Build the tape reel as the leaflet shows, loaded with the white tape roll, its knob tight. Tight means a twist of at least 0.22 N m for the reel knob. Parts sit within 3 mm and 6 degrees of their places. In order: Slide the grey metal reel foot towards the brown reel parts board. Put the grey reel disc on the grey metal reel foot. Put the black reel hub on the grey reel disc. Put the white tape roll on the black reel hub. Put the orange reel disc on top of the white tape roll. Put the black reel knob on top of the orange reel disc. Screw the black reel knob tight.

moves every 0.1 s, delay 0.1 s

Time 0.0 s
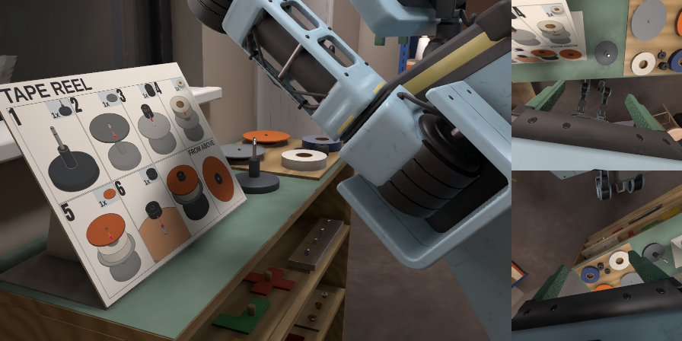C516 R576508525500600500436500423110e651470529 L505504484501600501563499578110e492486417

hold
R500501500 L500501500
Re501497501 Le499498499
Re501493501 Le498496498
Re502490502 Le497493497
Re502489502 Le496492496
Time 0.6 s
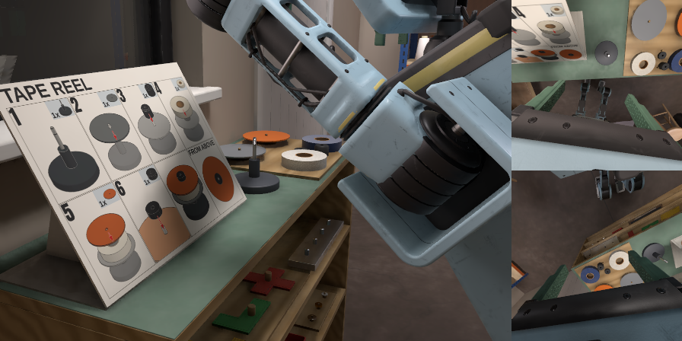C516 R576508525500600500436500423110e652468530 L505504484500600501563499578110e492484416

Re502486502 Le496491496
Re502485502 Le495490496
Re502484503 Le495489496
Re502484503 Le496489496
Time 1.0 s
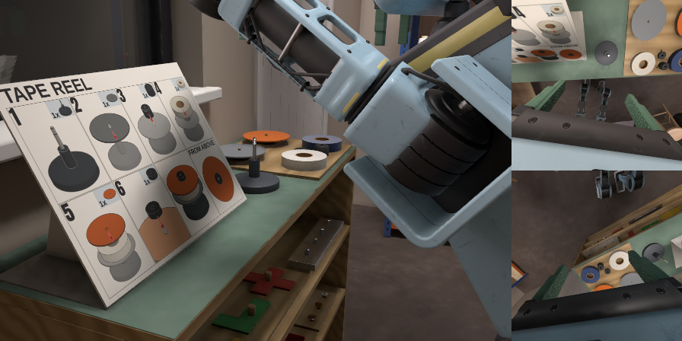C516 R576508525500600500436500423110e653461530 L505504484501600501563499578110e490479414

Re501485502 Le496489496
Re501485502 Le496490496
Re501486502 Le497490497
Re501488502 L500500500e498492497
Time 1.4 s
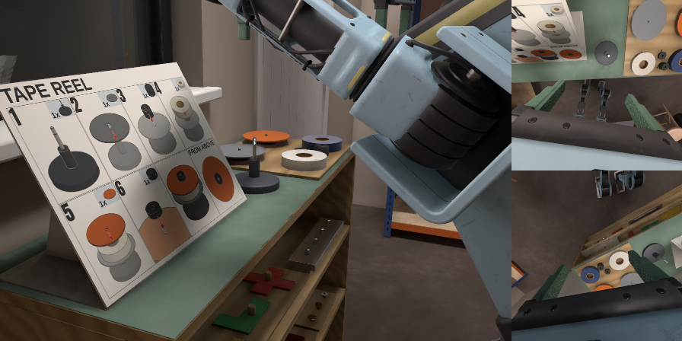C516 R576508525500600500436500423110e653455531 L505504484501600501563499578110e488475413

R500499500e500491501 Le498493498
Re500494501 L500499500
hold
hold
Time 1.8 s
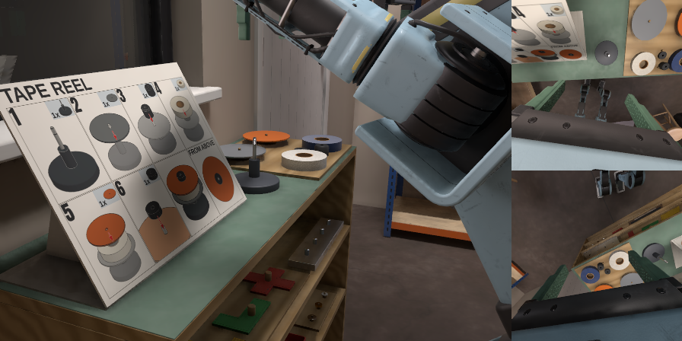C516 R576508525500600500436500423110e653452532 L505504484501600500563499578110e488473412

hold
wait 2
B501498501
B502494503
B502490505
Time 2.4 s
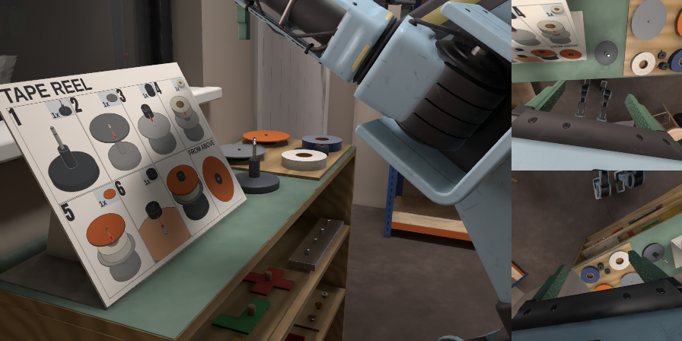C516 R576508525500600500437500423110e653452533 L505504484501600501563499578110e488473413

B503486507
B504482508
L500500500 B505479510
B506477511
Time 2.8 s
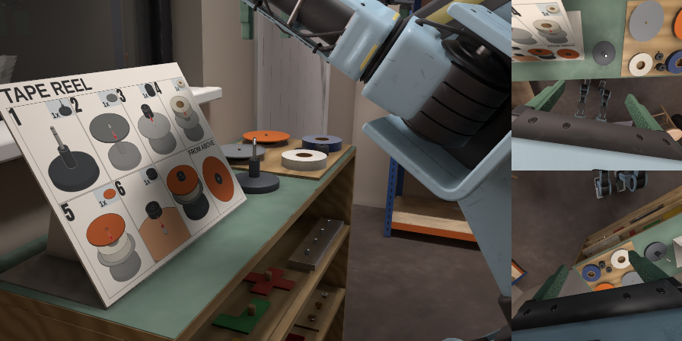C516 R577508530500600500438500421110e654452541 L507504488501600501561499579110e492473417

B507474513
B508471514
B509469516
B509467516
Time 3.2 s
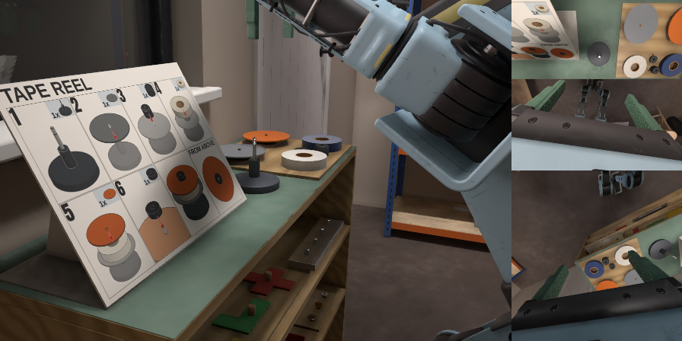C516 R577508540500600500442500419110e653452554 L509504494501600501558499582110e497473423

B509465517
B510463518
B510462519
B510461519
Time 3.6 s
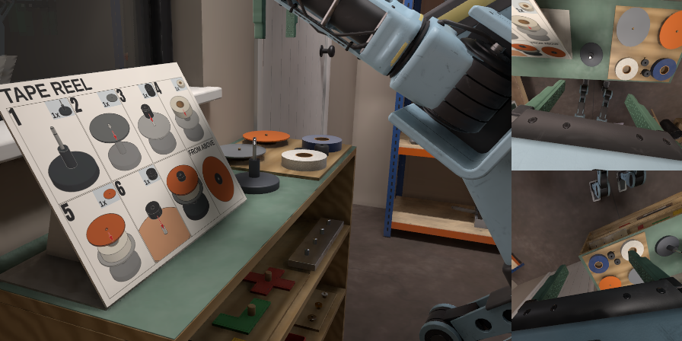C516 R578508555500600500447500415110e653452571 L512504505500600501553499585110e504473432

B510461519
B511462519
B511462519
B510463518
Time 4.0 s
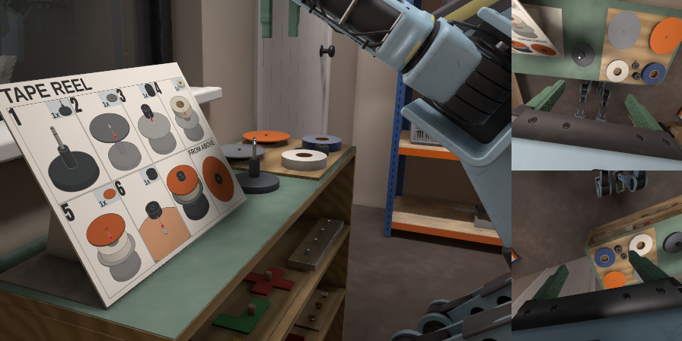C516 R577508567500600500451500413110e651452589 L514504514500600501548499587110e510473442

B509464517
B509465517
B509466517
B508469516
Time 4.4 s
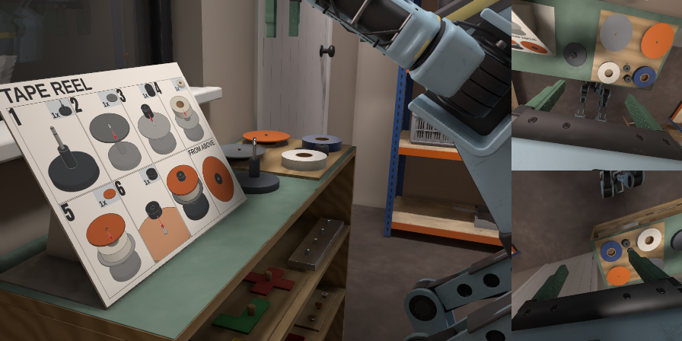C516 R576508581500600500456500410110e649452606 L516504525500600501543499590110e516473451

B507472514
B507475512
B506477511
B505481509
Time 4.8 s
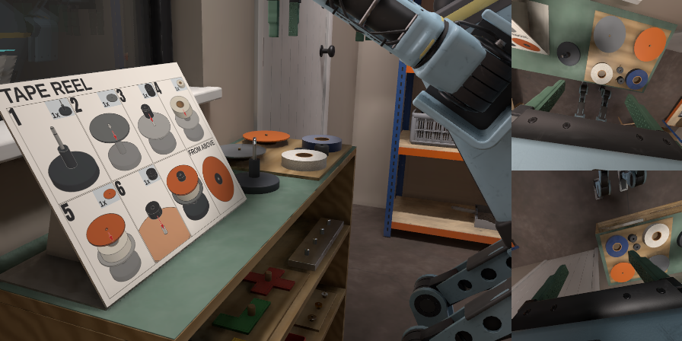C516 R574508590500600500460500409110e646452618 L517504532500600501540499592110e520473458

B504484508
B503487506
B502491504
B501495502
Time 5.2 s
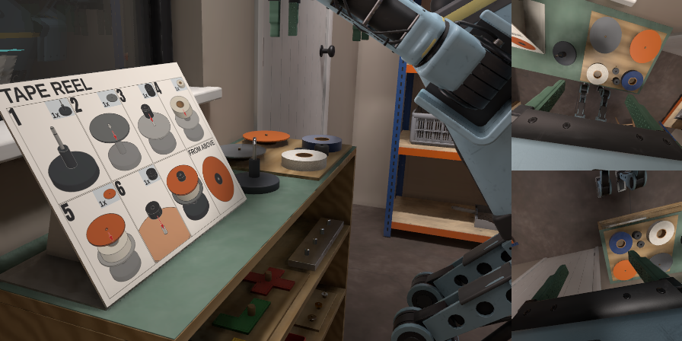C516 R574508595500600500461500408110e645452624 L517504535500600501538499592110e521473462

hold
hold
hold
hold
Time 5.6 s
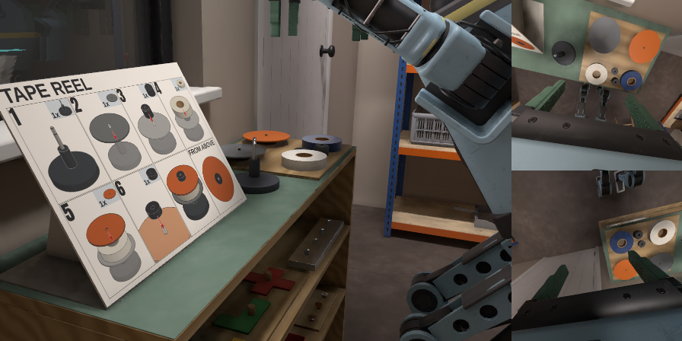C516 R574508595500600500461500408110e645452624 L517504535500600501538499593110e522473462

hold
hold
R501500501500501500500
R501499504500503501500
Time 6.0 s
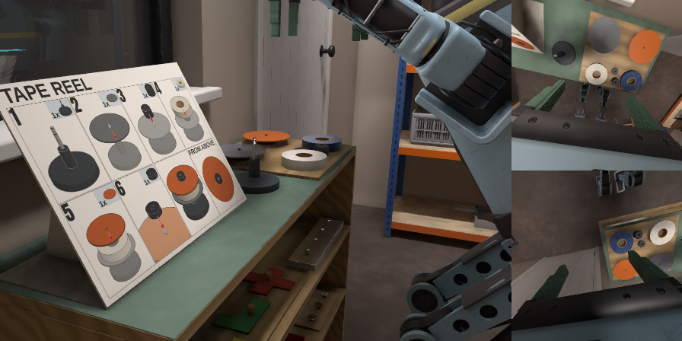C516 R574508595500600500461500408110e645452624 L517504535500600501538499593110e522473462

R503498509500505501500
R504497513499507502500
R506497515499509503500e516505503
R508497518499511503500e519505503
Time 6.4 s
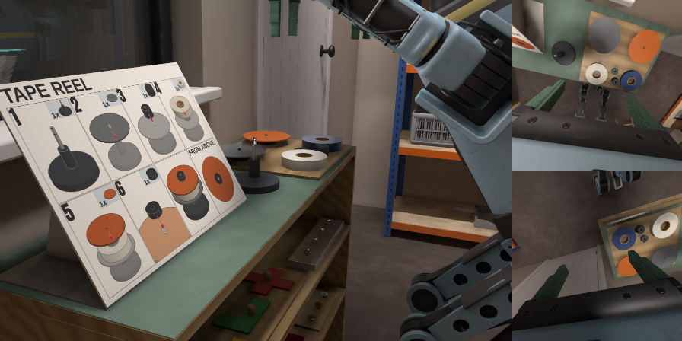C516 R576507601497600499452498412110e650454626 L517504535500600501538499593110e522473462

R509496521498513503500e521508504
R511497524497515503500e523511506
R513499526497517504500e525514507
R514500526496518504500e526516508
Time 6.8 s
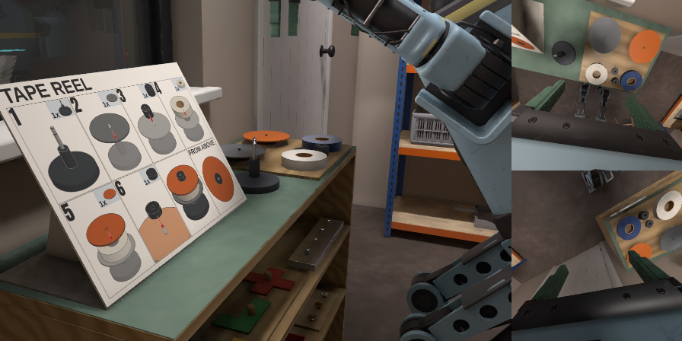C516 R581506612490599496432490428110e660459628 L517504535500600501538499593110e522473462

R515502526495518504500e526519508
R515504526494518503500e526522509
R516507525493519503500e524525509
R515510523492519503500
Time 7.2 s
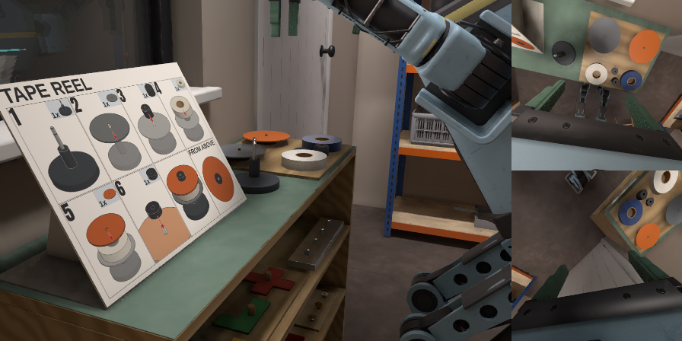C516 R587508622484598491417481448110e671469632 L517504535500600501538499593110e521473462

R514514520491518503500
R512517518490517502500
R509519515489516501500e513534512
R505520511489515500500e508535513
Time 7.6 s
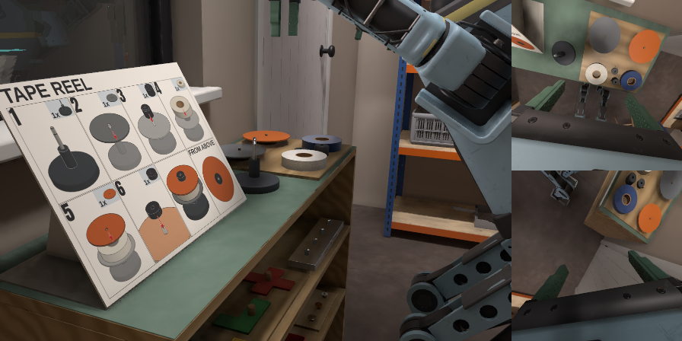C516 R592516630476595479407471478110e679483637 L517504535500600501538499593110e522473462

R502522507489513499500e503536513
R498523503489512498500e498535513
R495523499489510497500e494533513
R492523496490508497500e489532513
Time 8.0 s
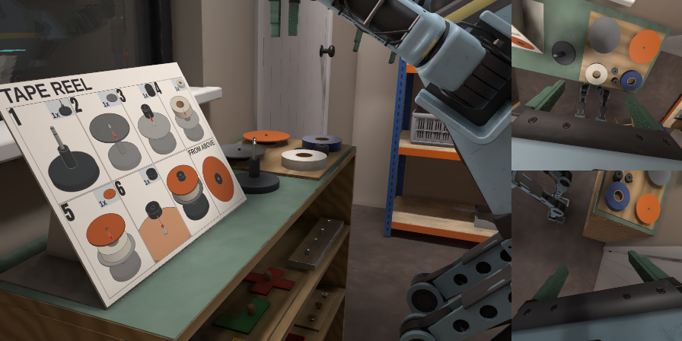C516 R592524631474592469404472497110e679498643 L517504535500600501538499593110e522473462

R489522493491507496500e486531513
R486519490493506495500e482527513
R485517487494504495500e477523513
R484516486495503495500
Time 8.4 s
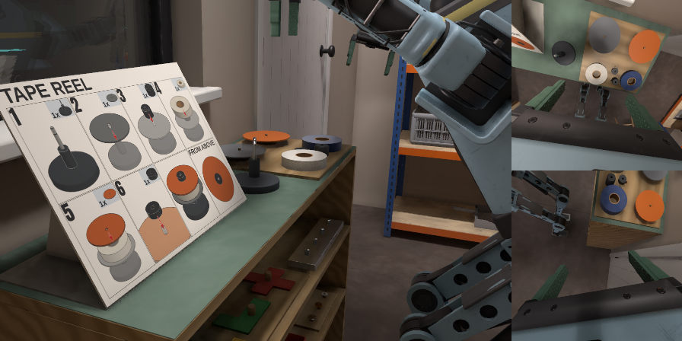C516 R585534626478589460403479509110e671510649 L517504535500600501538499593110e522473462

R484514486496502494500
R484512485498502494500e473512508 Le500500501
R485510484499502494500e474507508
R486508484500501494500e474503507
